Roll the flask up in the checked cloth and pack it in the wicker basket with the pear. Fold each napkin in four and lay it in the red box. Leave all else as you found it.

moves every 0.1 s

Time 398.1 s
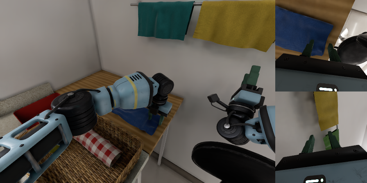C534 R597545343545439565464421450045e615531265 L521619351497600502582504443046e457560309 E510535

L501512499
L501510500
L500508500
L500505500
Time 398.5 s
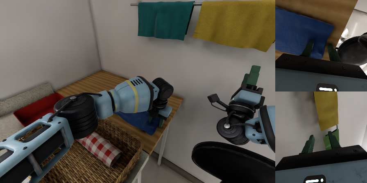C534 R597545343545439565464421450045e615531265 L521624351497600502582504443046e458562308 E510535

L499503501500500500494
L498502501
L497502502500500500488
L496502503
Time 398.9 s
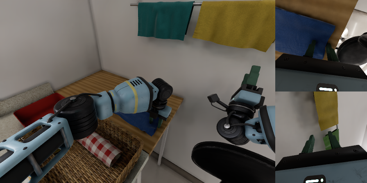C534 R597545344545439565464421450045e615531265 L521624351497600502582503442035e458563309 E510535

L495502503500500501494
L495502503
L497502502500500500494
L496502503
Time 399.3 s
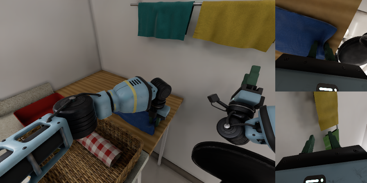C534 R597545344545439565464421450045e615531265 L520624352497600502582504443022e457562309 E510535

L497502502500500500494
L497502502
L498502502500500500492
L496503503500500500492
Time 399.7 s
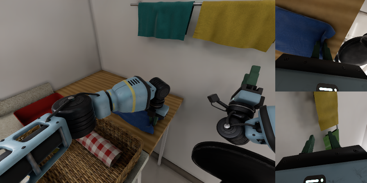C534 R597545344545439565464421450045e615531265 L519624353497600502582504443008e456562309 E510535

L496503502
hold
L499502501
hold
hold
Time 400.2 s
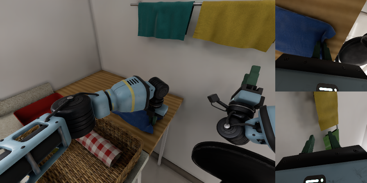C534 R597545344545439565464421450045e615531265 L518624353497600502582503442008e456562309 E510535

L498498501
L496492502
L494483504500500500495
L492476505
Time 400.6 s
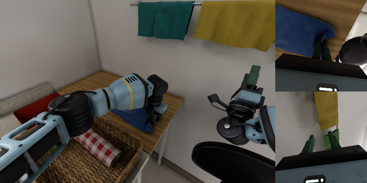C534 R597545343545439565464421450045e615531265 L516620354497600502582504443006e454561310 E510535

L491472506
L490471507501499500500e491482504
L489471508
L489471507502499500500
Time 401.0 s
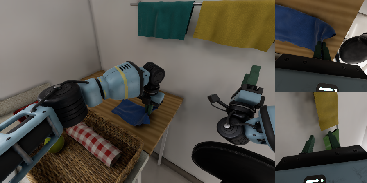C534 R597545343545439565464421450045e615531265 L512608357497600503582504443004e450553311 E510535

L489471508503498500500
L487471509503497500500
L487473509503496500500
L487473509503496500500
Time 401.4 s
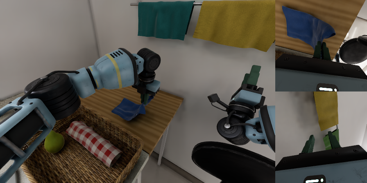C534 R597545343545439565464421450045e615531265 L507596361497600507584506446004e446547312 E510535

L486475509502496499500
L485475510502495499500
L484476511502494498500e488485499
L482475512503492498500
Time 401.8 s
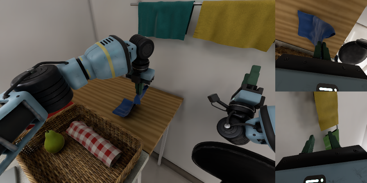C534 R597545343545439565464421450045e615531265 L500584365498599511588507454004e441541312 E510535

L481476512504490497500
L480477512504489497500
L479477513504488497500
L479479513505488497500
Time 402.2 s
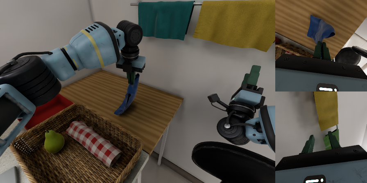C534 R597545343545439565464421450045e615531265 L491573371500599517595505469004e435537312 E510535

L478481514505488496500
L477483514505487496500
L477486513505487496500
L478488513505488496500
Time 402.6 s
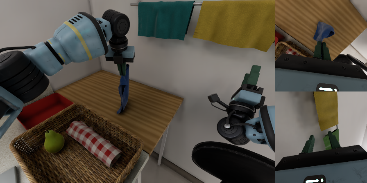C534 R597545343545439565464421450045e615531265 L481566377502597524599501488004e428534311 E510535

L477489513504488496500
L476490512504488495500e483495497
L475491512504487494500
L475491512503487493500
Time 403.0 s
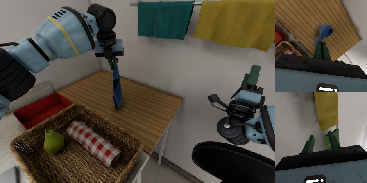C534 R597545343545439565464421450045e615531265 L471561383504595531600494507004e421533310 E510535

L475492512502487493500
L474493511502487492500
L473494510503487492500
L473495510503487492500
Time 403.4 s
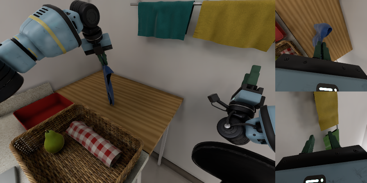C534 R597545343545439565464421450045e615531265 L459558388508593535595481526004e414533308 E510535

L473496511502487492500
L472497511502487492500
L472498510503487492500
L471499510503487492500e482502494
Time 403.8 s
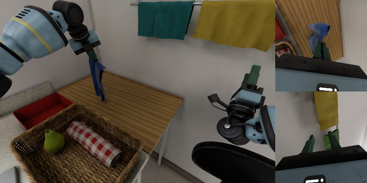C534 R597545343545439565464421450045e615531265 L447556393512590541585469544004e407535307 E510535

L470500511504487491500e481502493
L468501511504486491500
L467501511504485491500
L467504510503486491500
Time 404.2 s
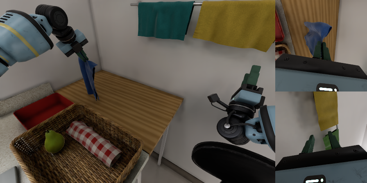C534 R597545343545439565464421450045e615531265 L433557398514586549568456558004e399537304 E510535

L469503507503488491500
L471503504502491493500
L474505499500494495500
L477507495499496496500
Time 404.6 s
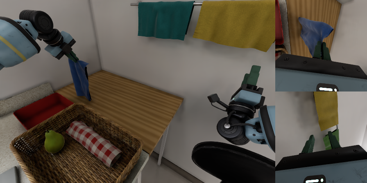C534 R597545343545439565464421450045e615531265 L422558400516583553555448565004e393540301 E510535

L478512492497498497500
L477517489496499498500
L477520486496499499500
L479521485495500499500
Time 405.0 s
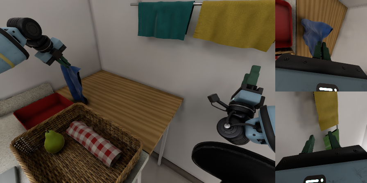C534 R597545343545439565464421450045e615531265 L410565395518585549551449570004e385544297 E510535

L488513490
L497505496
Le498495499
hold
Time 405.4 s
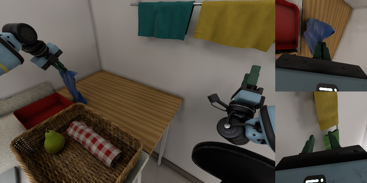C534 R597545343545439565464421450045e615531265 L407569392519587546551451571004e383545295 E510535

hold
hold
hold
hold
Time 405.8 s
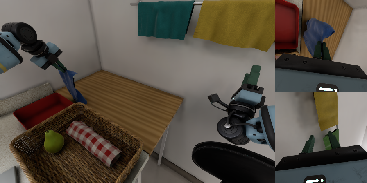C534 R597545343545439565464421450045e615531265 L407569392519587546551451571004e382544294 E510535

hold
hold
hold
hold
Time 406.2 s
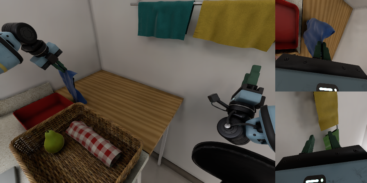C534 R597545343545439565464421450045e615531265 L407569392519587546551451571004e383544294 E510535

L502495502
L506489504501499501500
L512481506502500501500
L517475507503501502500
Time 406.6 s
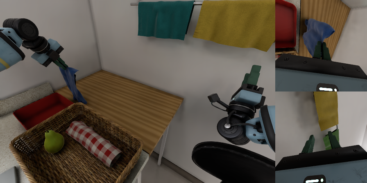C534 R597545343545439565464421450045e615531265 L409565393518586547551451571004e385542296 E510535

L521473506503502502500
L523476505503503503500
L524483504502504503500
L525489502501505503500
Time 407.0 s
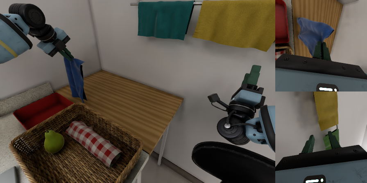C534 R597545343545439565464421450045e615531265 L420554396516585550556450566004e392537300 E510535

L528492499500507504500
L530494497499510506500
L532495495499512507500
L533495494498513508500
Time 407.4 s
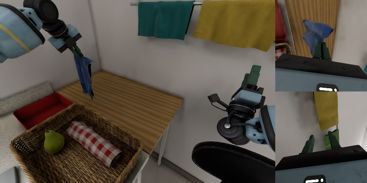C534 R597545343545439565464421450045e615531265 L433551395516587547569456557004e398535303 E510535

L534496492497514508500
L535498490497514508500e518490505
L535499489497515509500
L535498488498515508500
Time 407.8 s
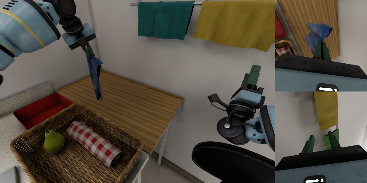C534 R597545343545438565464421450045e615531265 L448550390514590540585468542004e407531306 E510535

L533500488498514507500
L531500487498514507500
L531500487498514507500
L532500487498514506500
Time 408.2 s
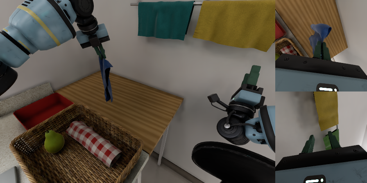C534 R597545343545439565464421450045e615531265 L461550385513593535594478525004e415530308 E510535

L532500486499514505500
L531500486499514505500
L530501486498515505500e516494501
L531501485498515505500
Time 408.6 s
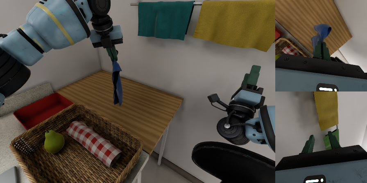C534 R597545343545439565464421450045e615531265 L475550379512594531599486504004e422528309 E510535

L531501485499514505500
L531501485499514505500
L530501484499513505500
L530501483499512505500
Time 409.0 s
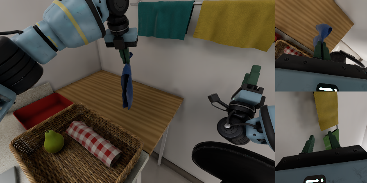C534 R597545343545439565464421450045e615531265 L488550372511596526598494483004e430527310 E510535

L529501483499511504500
L529501483499511504500
L529501482498510504500
L529501481498509503500
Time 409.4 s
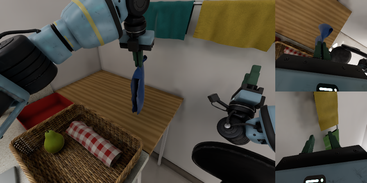C534 R597545343545439565464421450045e615531265 L503551363508597523594500465004e440526309 E510535

L530502480499508503500e520495497
L532503478499508503500e522495496
L533503477499508503500e523497495
L533505477499508503500
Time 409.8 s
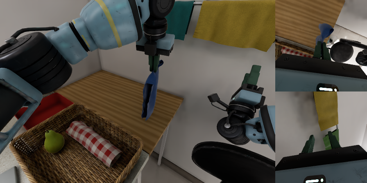C534 R597545343545438565464421450045e615531265 L516552354507598520588504453004e450525308 E510535

L532506478499507503500
L530506479498506503500
L527506481498505503500
L523508484499504502500
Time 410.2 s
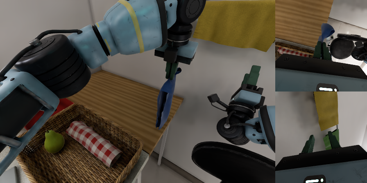C534 R597545343545439565464421450045e615531265 L530555344504598517583506445004e461525305 E510535

L517509488499503502500
L512512492498502502500
L509521494497500501500
L507528495496500501500
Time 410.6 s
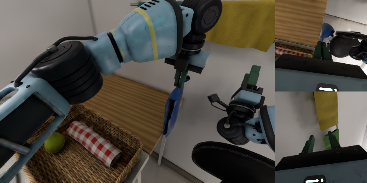C534 R597545343545439565464421450045e615531265 L536561340502599514582507443004e467528303 E510535

L504519497
L502506499
hold
hold
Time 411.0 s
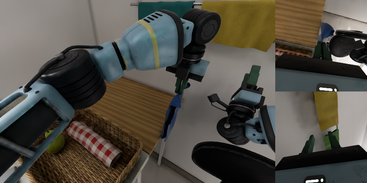C534 R597545343545439565464421450045e615531265 L537566339501599512582506442004e468531304 E510535

hold
hold
hold
hold
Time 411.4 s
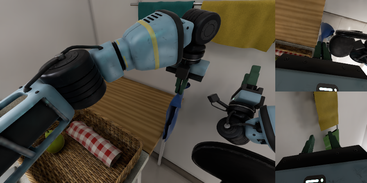C534 R597545343545439565464421450045e615531265 L537566339501599512582506442004e468531304 E510535

hold
hold
hold
hold
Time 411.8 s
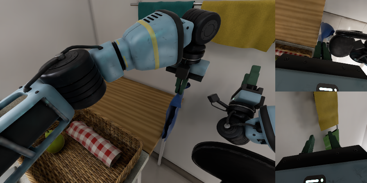C534 R597545343545439565464421450045e615531265 L537566339501599512582506442004e468531304 E510535

hold
hold
hold
L499494501
L497488502501500500500
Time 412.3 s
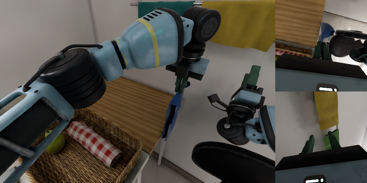C534 R597545343545439565464421450045e615531265 L537564340501599512582506442004e468531304 E510535

L495479503502500500500
L492475505503500499500e494483498
L488479508
L484488511502499498500
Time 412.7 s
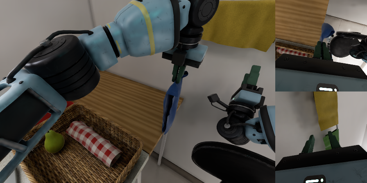C534 R597545343545439565464421450045e615531265 L532555343502599515582507443004e465525303 E510535

L481493513501497497500
L477495516501495498500
L473495518501495498500
L471496519502494497500
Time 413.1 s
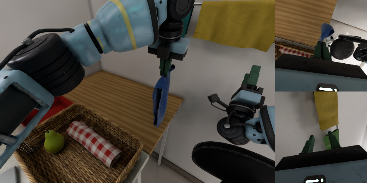C534 R597545343545439565464421450045e615531265 L522553350505598518586505449004e456525306 E510535

L469497520502493497500
L469497521501493497500
L469497521501493497500e475499503
L470499521502492497500
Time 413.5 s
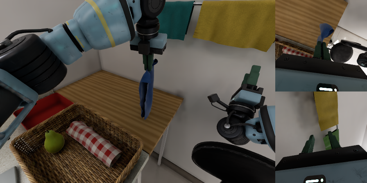C534 R597545343545439565464421450045e615531265 L508552359508598521591501459004e445526309 E510535

L470499519502492497500
L471500518502492497500
L472499518502490497500
L472500517502489496500
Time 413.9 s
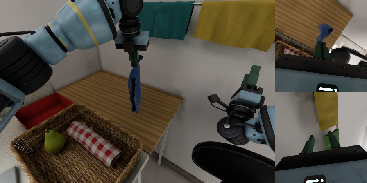C534 R597545343545439565464421450045e615531265 L495551367509596525596498473004e435527310 E510535

L471500517501488496500
L471501517501488496500
L471500516502487496500e481501499
L471500515502486495500e479501498
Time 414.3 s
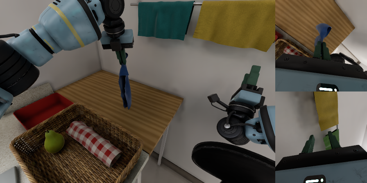C534 R597545343545439565464421450045e615531265 L483552375510595529599492492004e426529310 E510535

L470500515501486495500e482501498
L470501515501486495500
L470500515501485495500
L470501514501485495500
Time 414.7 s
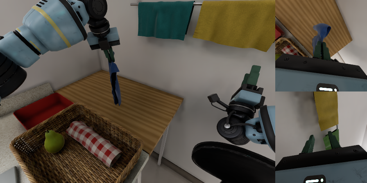C534 R597545343545439565464421450045e615531265 L469552381511594532598484513004e419530309 E510535

L470501514501486495500
L470501514502486494500
L470501514502486494500
L470501514502487494500
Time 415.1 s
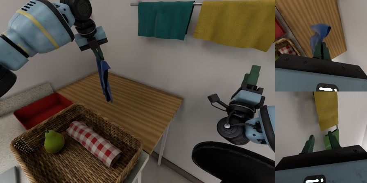C534 R597545343545439565464421450045e615531265 L458552387512592537592476531004e412532308 E510535

L469501514503486493500
L468502515504485492500e481504494
L466503514504485491500e480504494
L465503514504485491500e481506494
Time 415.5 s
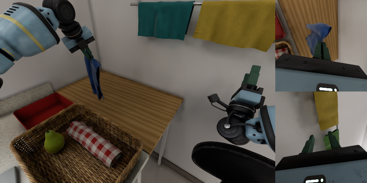C534 R597545343545439565464421450045e615531265 L441553394514588545577462551004e404534305 E510535

L466505513504485491500
L467505512504486491500
L469505509503488492500
L471507506502490493500
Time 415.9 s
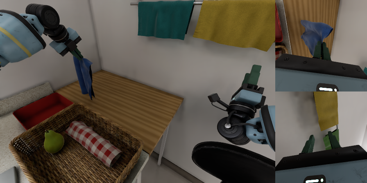C534 R597544343545439565464421450045e615531265 L427555399515584552560451563004e397537303 E510535

L473508503501492494500
L475508500500495495500
L477512495498497496500
L477516491497499498500
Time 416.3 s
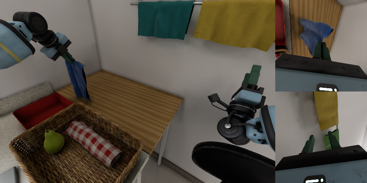C534 R597545343545439565464421450045e615531265 L418559398517583552552447567004e391541300 E510535

L476519487496499499500
L477522484495499499500e481505487
L478523482494500499500e482506486
L480523481494500499500
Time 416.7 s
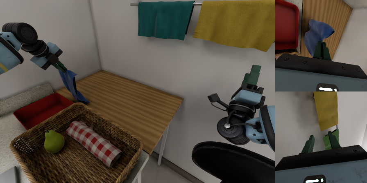C534 R597545343545438565464421450045e615531265 L406570391518587545551452571004e383545295 E510535

L482524481494500499500
L484523481494501499500
L485522480494502499500
L485523480494502499500
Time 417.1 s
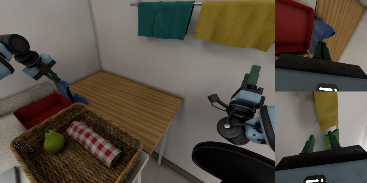C534 R597545343545439565464421450045e615531265 L399580382520591537552458575004e376549289 E510535

L485523479494502500500
L485523479494502500500
L485522479494501501500
L485521478494501502500
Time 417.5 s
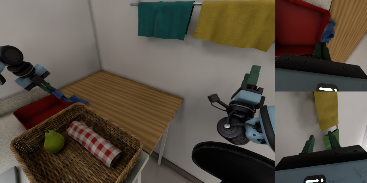C534 R597545343545439565464421450045e615531265 L392590373520594529554465577004e371552283 E510535

L485520477495501503500
L484519477495500503500
L484518477495500503500
L485516478496500502500
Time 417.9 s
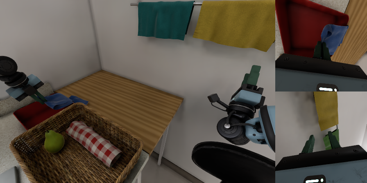C534 R597545343545439565464421450045e615531265 L385598363516596522556473579004e365554276 E510535

L488511483497500502500
L493507490
L497503495498500501500
hold
